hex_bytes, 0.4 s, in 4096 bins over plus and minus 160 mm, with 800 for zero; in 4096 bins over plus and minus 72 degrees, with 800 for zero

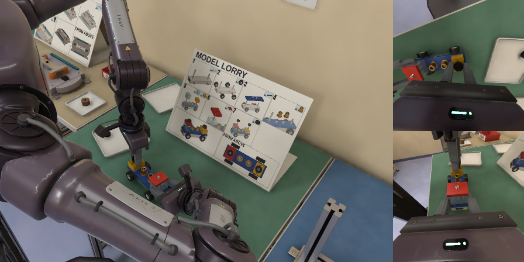R -68 757 608, -60 45 66, 74 0 67, 39. L -149 736 698, 0 100 0, -48 0 88, 24. Base. Camera 807, 3 67 75, 100 -4 0

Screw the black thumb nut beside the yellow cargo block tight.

800800800800800800BB18087FC802801808DB1DAE800800800
